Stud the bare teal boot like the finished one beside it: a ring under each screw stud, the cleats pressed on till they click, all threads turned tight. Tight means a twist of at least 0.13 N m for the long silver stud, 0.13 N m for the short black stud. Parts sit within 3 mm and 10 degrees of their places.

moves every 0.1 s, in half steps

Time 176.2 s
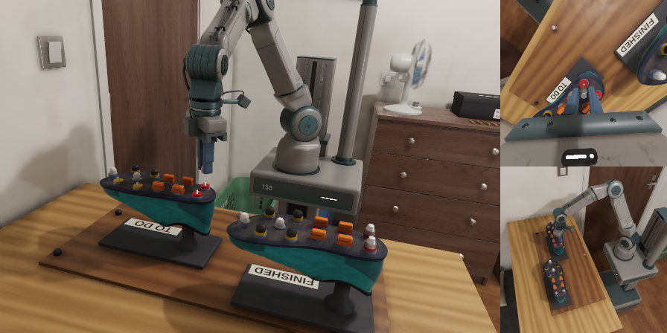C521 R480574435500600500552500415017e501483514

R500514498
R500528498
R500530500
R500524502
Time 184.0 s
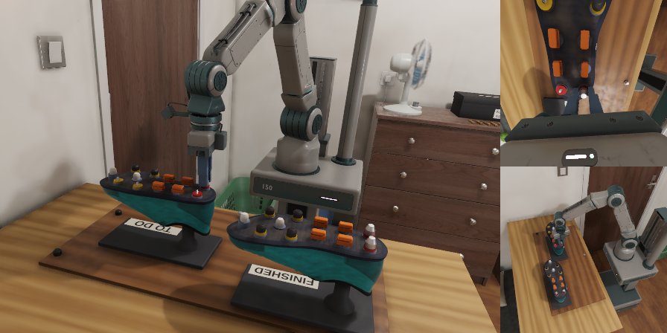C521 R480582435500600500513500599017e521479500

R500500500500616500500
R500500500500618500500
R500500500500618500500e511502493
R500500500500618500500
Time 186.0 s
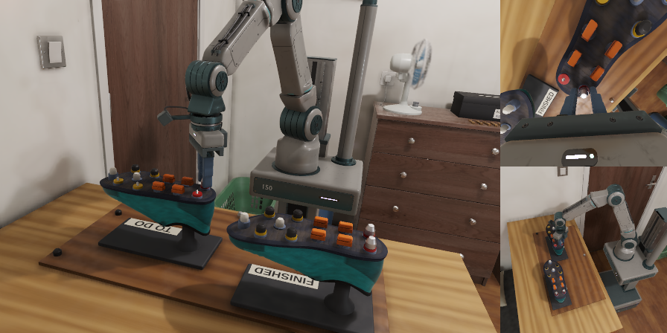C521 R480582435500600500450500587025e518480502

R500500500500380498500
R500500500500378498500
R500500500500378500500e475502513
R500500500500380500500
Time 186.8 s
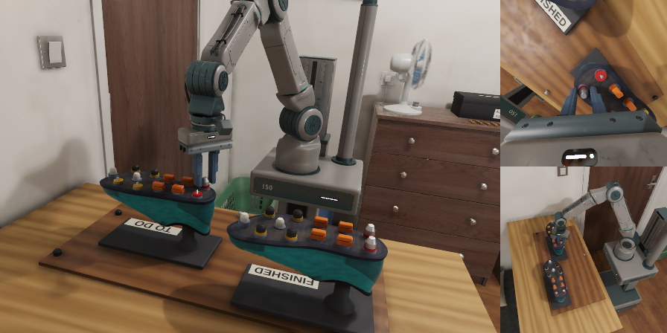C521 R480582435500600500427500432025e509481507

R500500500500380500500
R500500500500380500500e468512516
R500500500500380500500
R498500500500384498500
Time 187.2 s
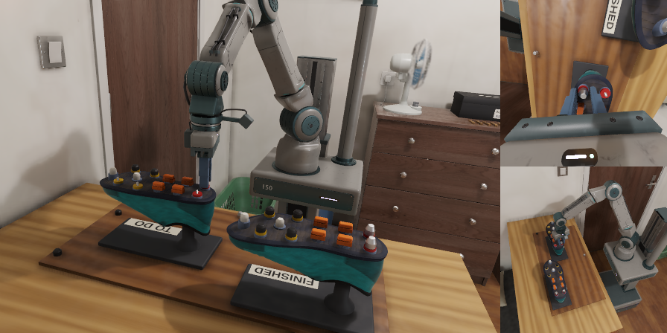C521 R480582435500600500497500400025e502483511

R500500500500412498500
R500500500500446500475
R500500500500474500500
hold
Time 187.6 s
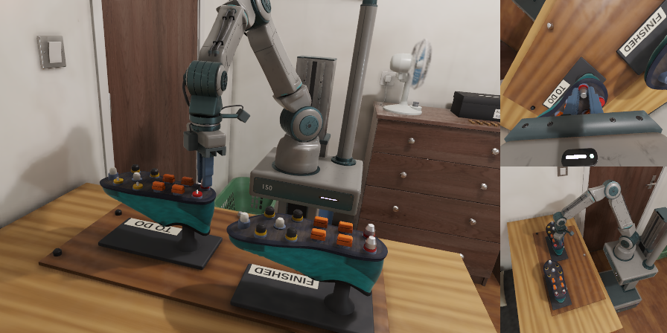C521 R480582435500600500552500414017e499485512

hold
R500500500500500500500
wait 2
R500500500500550500500
R502500500500600502500
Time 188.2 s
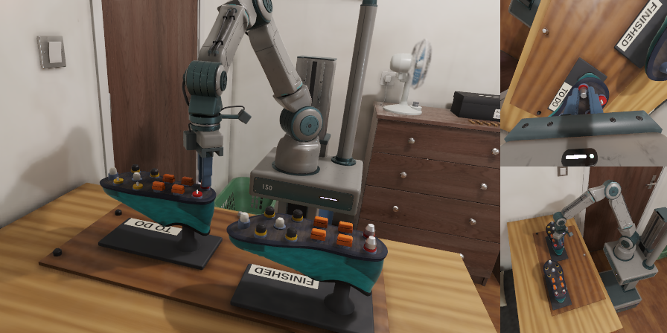C521 R480582435500600500540500408017e500484512

R502500500500620502500
R502500500500620500500
R502500500500620500500
R502500500500620502500
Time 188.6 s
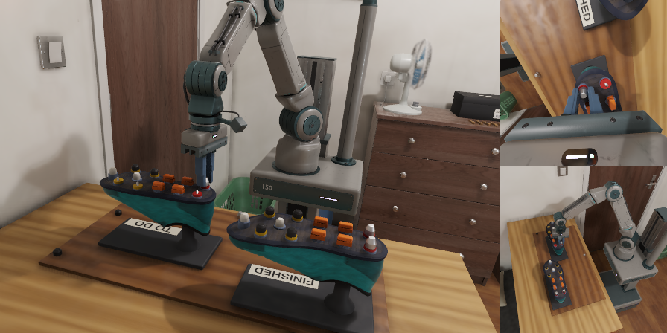C521 R480582435500600500444500417017e507482508

R500500500500620502500
R500500500500620502500
R500500498500622500500
R500500498500622500500e517496492
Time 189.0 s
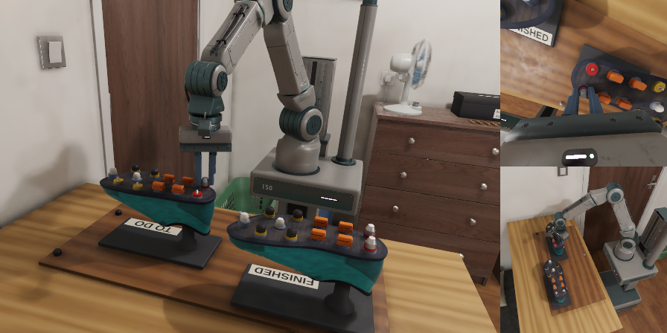C521 R480582435500600500400500493017e512481505

R500500498500620502500
R500500498500620502500
R500500498500620502500
R500500498500620502500
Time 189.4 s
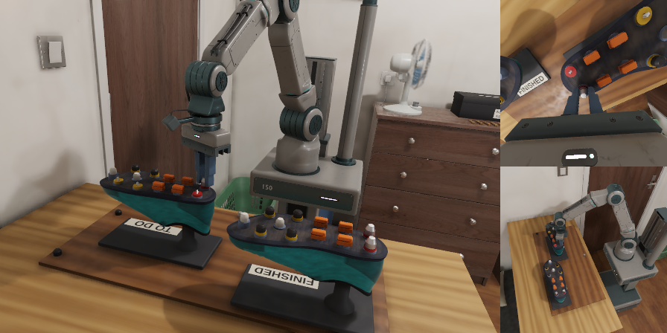C521 R480582435500600500432500573016e516480503

R500500498500620502500
R500500500500620502500
R500500500500620502500
R498500500500620500500
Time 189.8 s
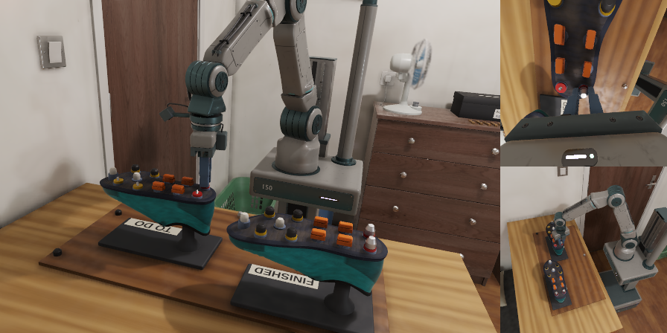C521 R480582435500600500504500600016e521480500

R498500500500622500500
R500500500500622500500e511500493
R500500500502620500500
R500500500502620500500
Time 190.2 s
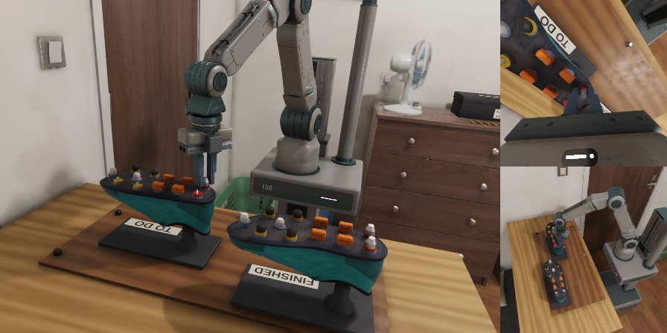C521 R480582435500600500587500550016e523480498

R500500500502620500500
R500500500500616500500
R500500500500588500500
R500500502500546500510
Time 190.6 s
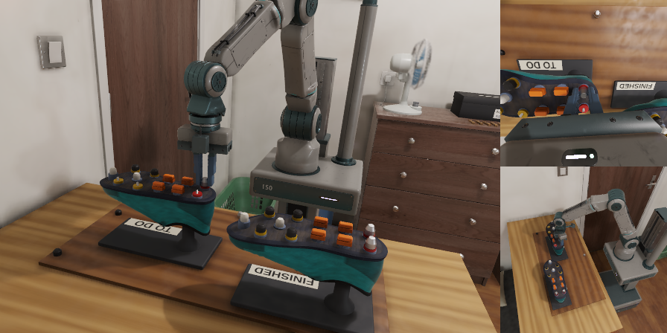C521 R480582435500600500599500483016e527480496

R500500502500476500508
R500498500500414500500
R500498500500386500500
R500500500500380500500
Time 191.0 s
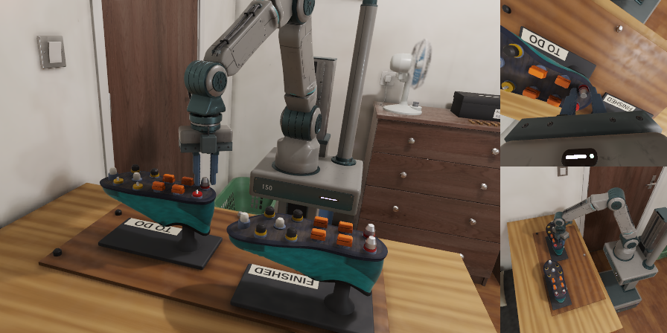C521 R480582435500600500592500539024e525480497

R500500500500378500500
R500500500500378500500e478500515
R500500500500380500500
R498500500500380498500
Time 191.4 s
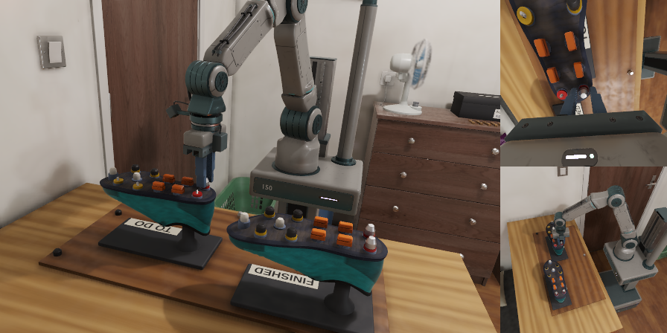C521 R480582435500600500537500593024e521480500

R500500500500380498500
R500500500500380500500
R500500500500380500500
R500500500500380498500
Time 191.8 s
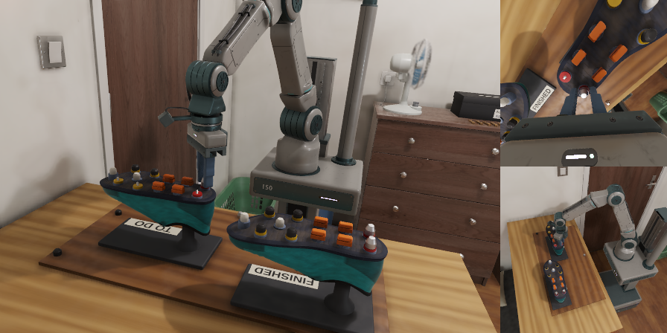C521 R480582435500600500441500581024e518480502

R500500500500380498500
R500500500500378500500
R500500500500378500500e476502515
R500500500500380498500
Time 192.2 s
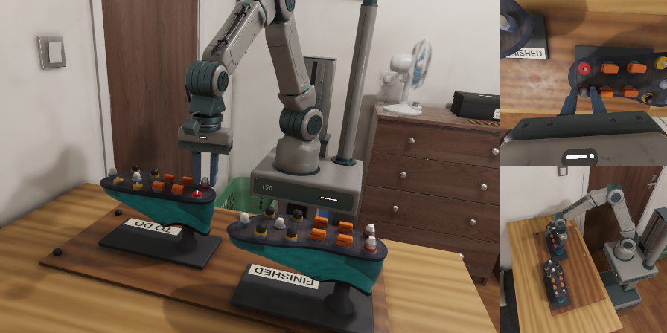C521 R480582435500600500401500514024e514480505

R498500502500380498500
R502500500500380500500
R502500500500380500500
R500500500500380500500
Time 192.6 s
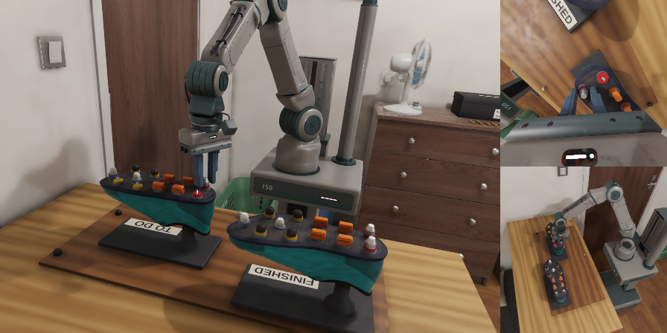C521 R480582435500600500435500424024e509481507

R498500500500380498500
R500500500500380498500e466512516
R500500500500380500500
R500500500500384500500
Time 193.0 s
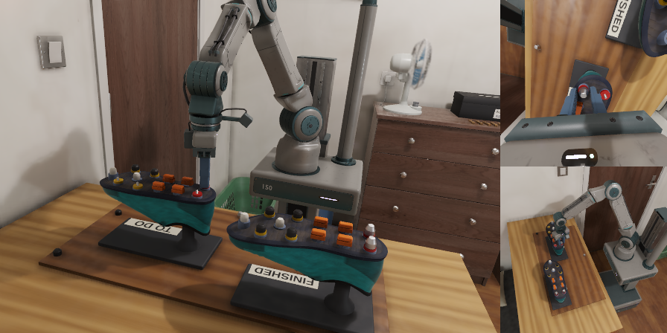C521 R480582435500600500508500400024e502483510

R502500500500412500500
R500500500500446498475
R500500500500474498500
R500500500500492500500
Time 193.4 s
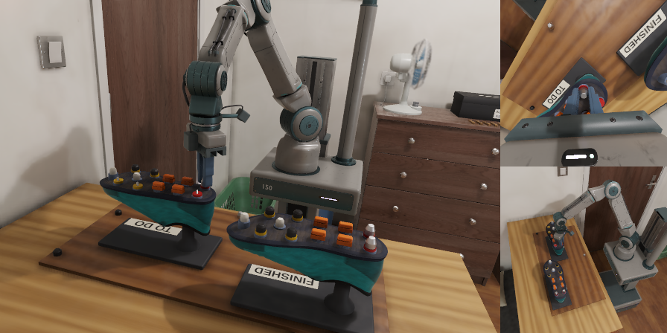C521 R480582435500600500552500415017e499485512

hold
hold
hold
R500500500500550500500
R500500500500600502500
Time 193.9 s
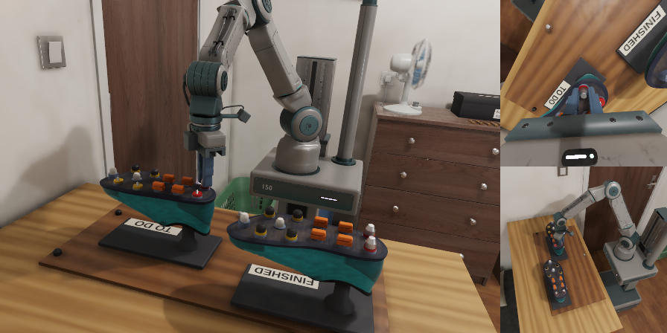C521 R480582435500600500540500408017e500484512

R500500500500620502500
R500500500500620502500
R500500500500620502500
R500500500500620502500
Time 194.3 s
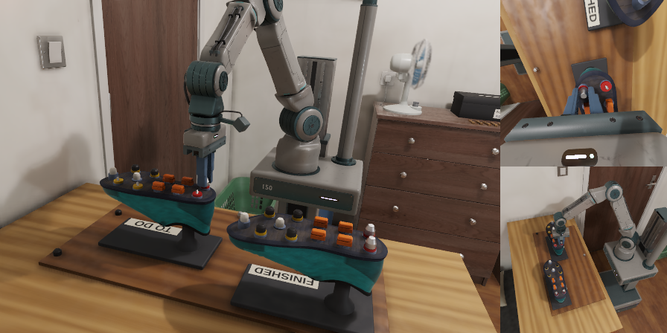C521 R480582435500600500453500412017e507482508

R500500500500620500500
R500500500500620500500
R500500500500620502500e517496490
R500500500500620502500
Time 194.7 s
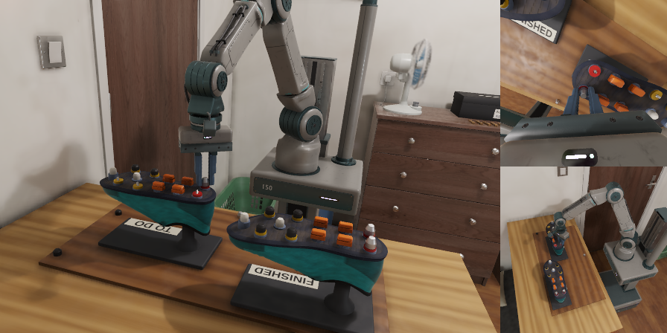C521 R480582435500600500404500470017e512481505

R500500500500620502500
R500500500500622502500
R500500500500622502500
R500500500500620502500
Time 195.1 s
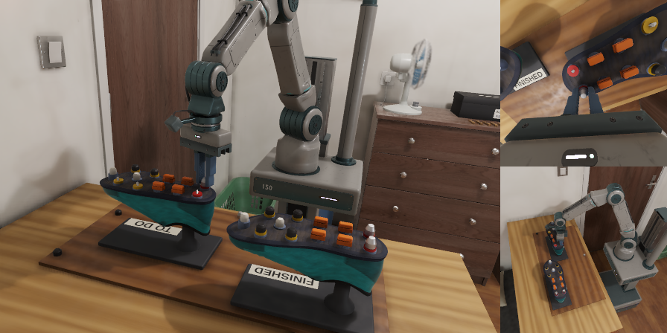C521 R480582435500600500425500566017e516480503

R500500500500620500500
R500500500500620500500
R500500500500620500500
R500500500500620500500
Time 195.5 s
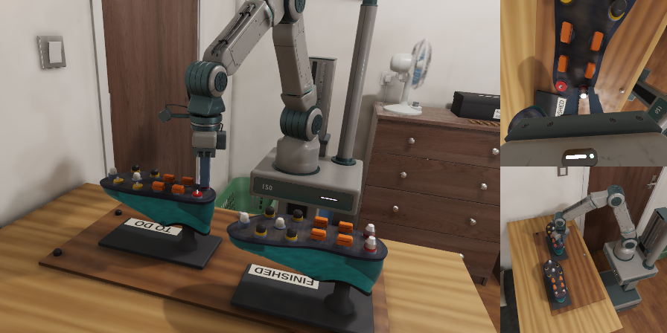C521 R480582435500600500493500600017e520479500

R500500500502620500500
R500500500502622500500
R500500500502622500500
R500500500500620500500e511502493
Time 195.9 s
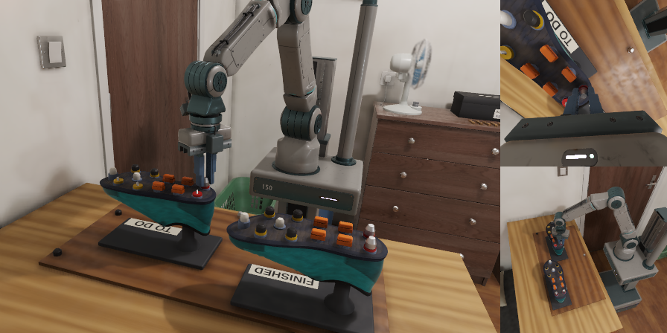C521 R480582435500600500574500567017e524480498

R500500500500620500500
R500500500500616500500
R500500500502588500500
R500500500500546500510
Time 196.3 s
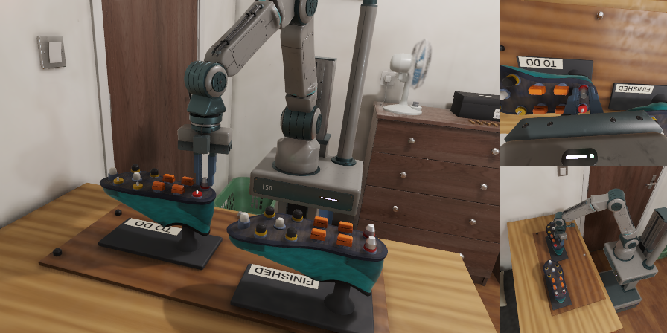C521 R480582435500600500599500483017e527480496

R500500500500476500508
R500500500500414500500
R500500500500384500500
R500500500500380500500
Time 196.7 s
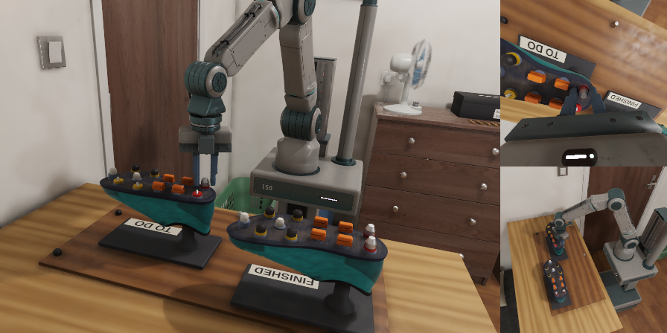C521 R480582435500600500598500518025e525480497

R500500500500380500500
R500500500500380500500
R500500500500378498500e478498515
R500500500500378498500
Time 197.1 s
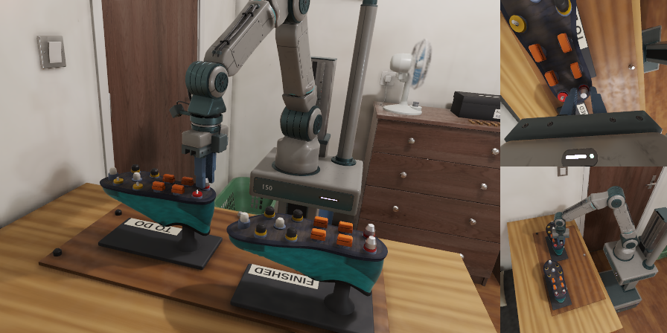C521 R480582435500600500537500593025e521480499

R498500500500380498500
R500500500500380500500
R500500500500380500500
R500500500500380500500
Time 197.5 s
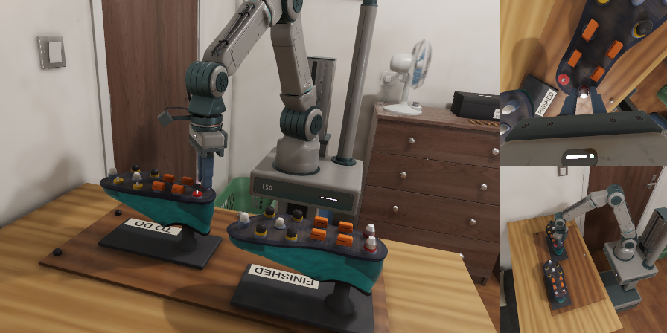C521 R480582435500600500460500592025e518480502

R500500500500380498500
R500500500500380498500
R500500500500380500500e476504515
R500500500500380500500
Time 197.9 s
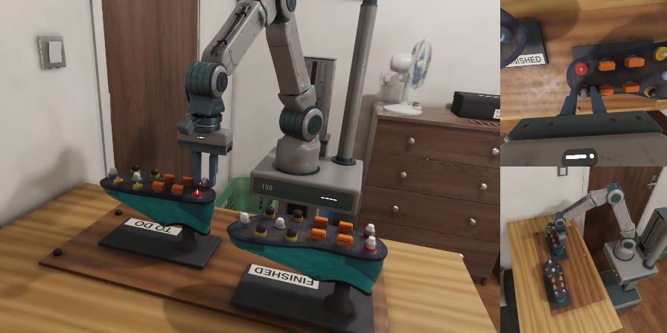C521 R480582435500600500401500515025e513480504

R500500502500380498500
R500500500500378498500
R500500500500378500500
R500500500500380500500
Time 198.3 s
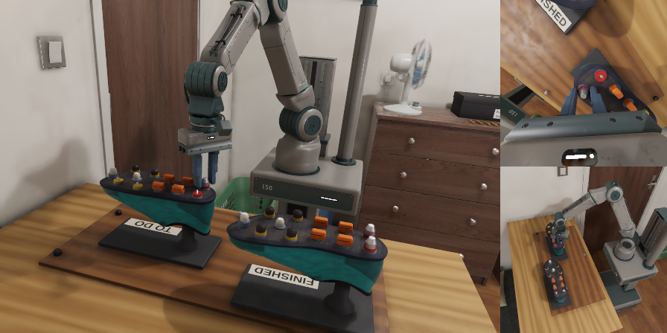C521 R480582435500600500427500431025e509481507

R500500500500380500500
R500500500500380498500e468510516
R500500500500380498500
R500500500500386500500
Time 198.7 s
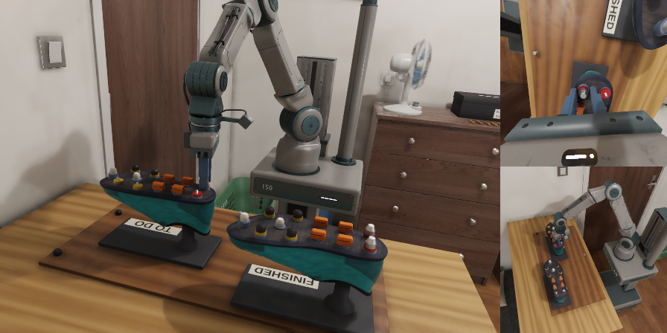C521 R480582435500600500497500400025e502483510

R500500500500412500500
R502500500500444500475
R500500500500474500500
hold
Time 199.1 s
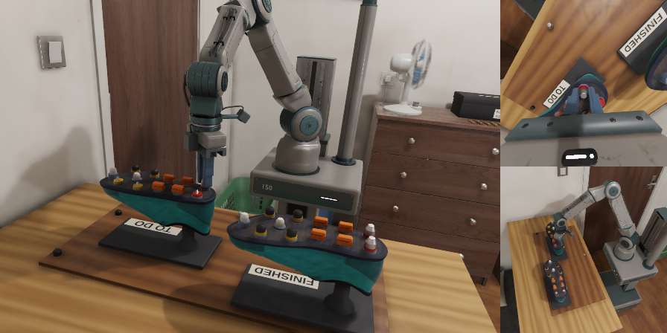C521 R480582435500600500552500415017e499484512

hold
hold
hold
R500500500500550500500
R500500500500598500500
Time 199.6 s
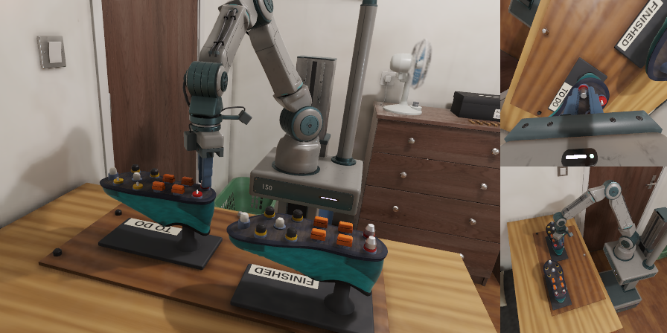C521 R480582435500600500529500404017e500484511

R500500500500618500500
R500500500500618502500
R500500500500618502500
R500500500500620502500
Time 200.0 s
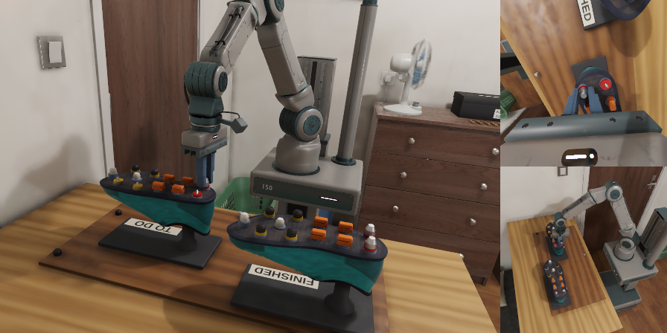C521 R480582435500600500445500417017e507482508

R500500500500620502500e521494489
R500500500500618502500
R500500500500618500500
R500500500500620502500
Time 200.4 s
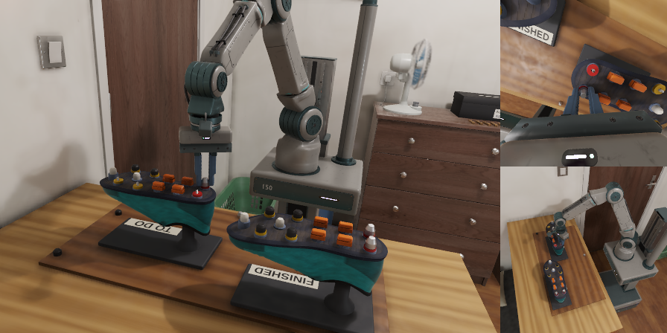C521 R480582435500600500400500490017e511481505

R500500500500620502500
R500500500500620502500
R500500500500620502500
R500500500500618502500
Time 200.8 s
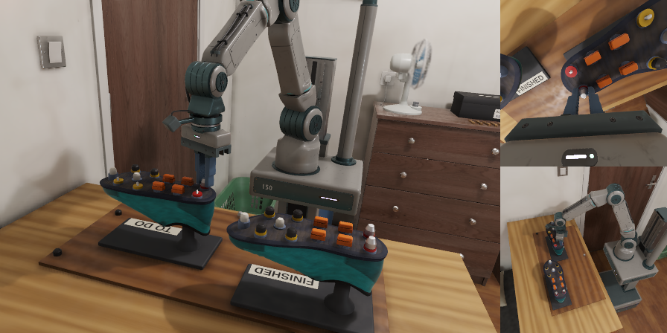C521 R480583435500600500430500572017e516480503

R500500500500618502500
R500500500500620500500
R500500500500620500500
R500500500500618500500
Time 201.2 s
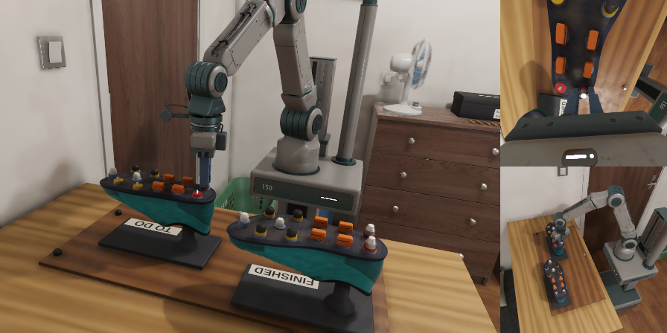C521 R480583435500600500511500599017e520480500

R500500500502618500500e511502491
R500500500502620500500
R500500500502620500500
R500500500500612502500
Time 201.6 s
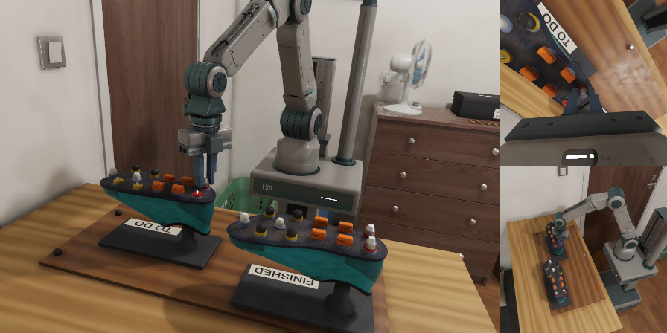C521 R480583435500600500577500563017e523480498

R500500500500572502500
R500500500500528500500
hold
hold
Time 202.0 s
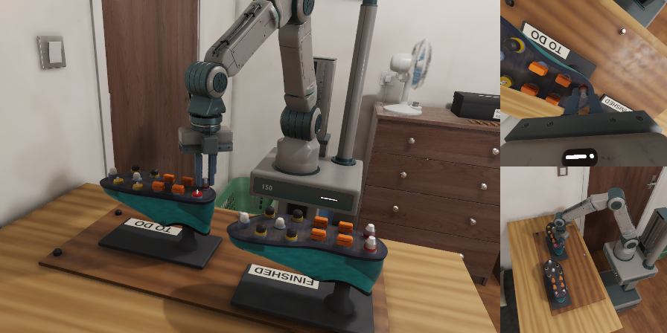C521 R480583435500600500593500536016e525480497

R500500502500546500500
R500500502500584500500
R500500500500564500500
R500500500500526500500
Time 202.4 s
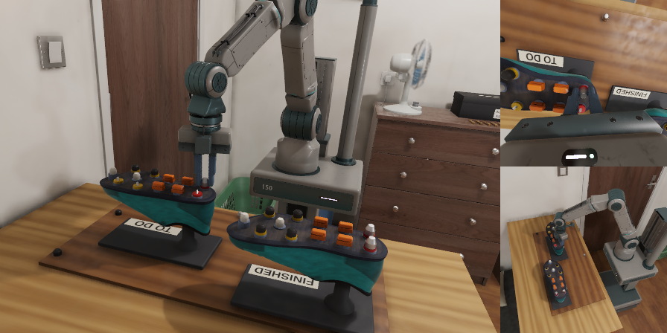C521 R480583435500600500600500496017e527480496

hold
hold
R500500500502548500500
R500500500502588500500
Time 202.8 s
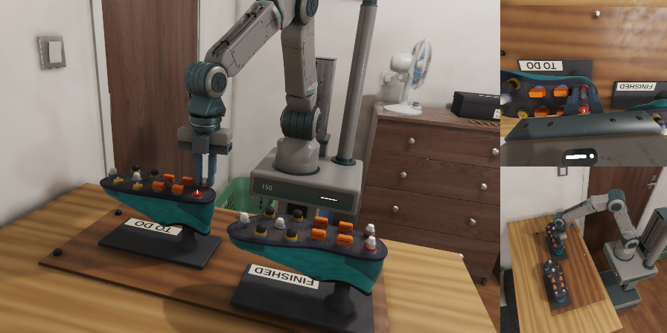C521 R480583435500600500596500473017e527480495

R500500498500568500500
hold
hold
hold
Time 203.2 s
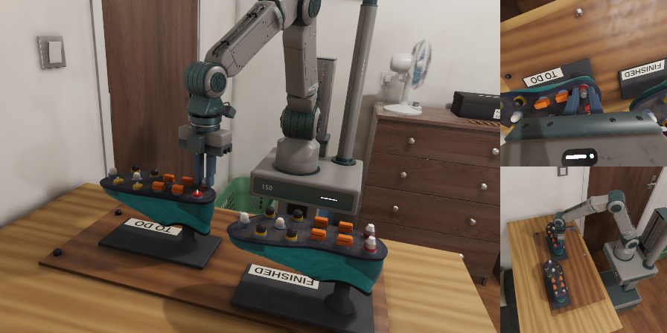C521 R480583435500600500589500455017e529480494

R500500502500500500510
R500500502500500500508
hold
hold
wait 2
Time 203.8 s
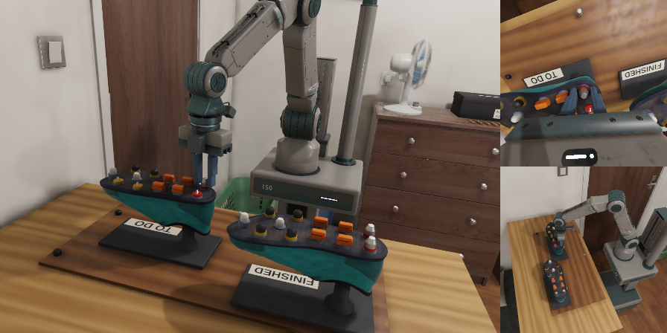C521 R480583435500600500589500455025e529480494

R500480500500486500500
R498460502502472500500
R486454514502454500500
R471460526502440500503
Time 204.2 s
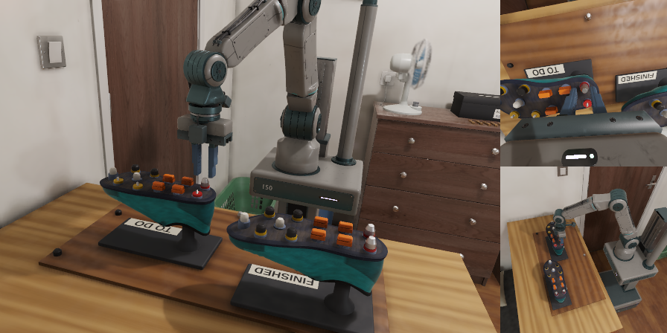C521 R479576436500600501596500473025e529479497

R456468538504426500500
R445474547504416500500
R433484557504410500500
R425492562502404500500
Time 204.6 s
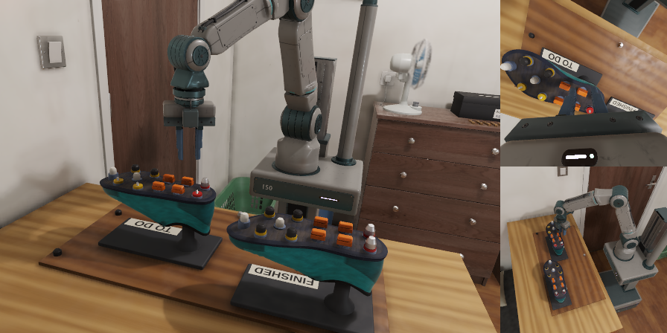C521 R467570446499600503595500533028e525478502

R419498565502402502500
R415504565502402502500e461502525
R413512563502402502500
R411518562500402502500
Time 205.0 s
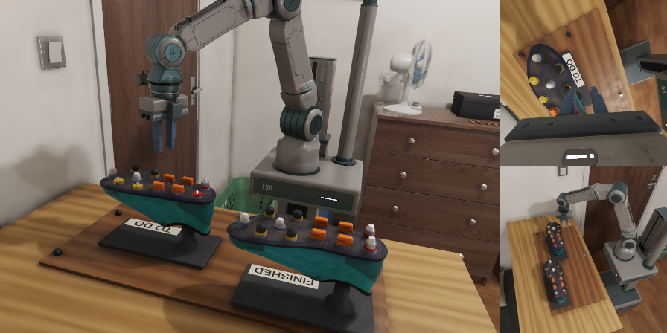C521 R449571460495600503549500587028e516478508

R416526553500402502500
R419534548500400502500
R424544538500400500500
R429552529500402500500
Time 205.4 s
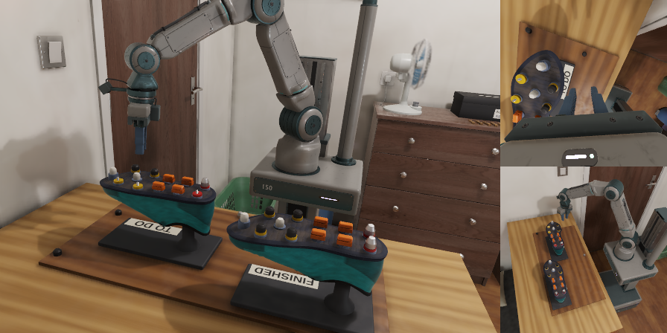C521 R431578470494600499477500597028e504482510

R438560520500402500500
R445568515500402500500
R455572508500402500500e426546521
R464576501500402500500
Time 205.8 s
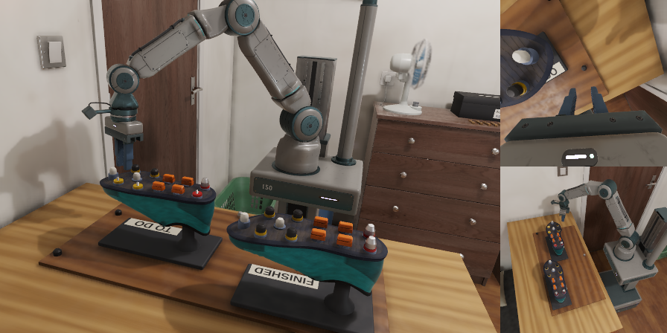C521 R420591473496600496424500565028e489491514

R473580495502402500500
R483580490504406500500
R490576487506414499500
R496570486506422501500
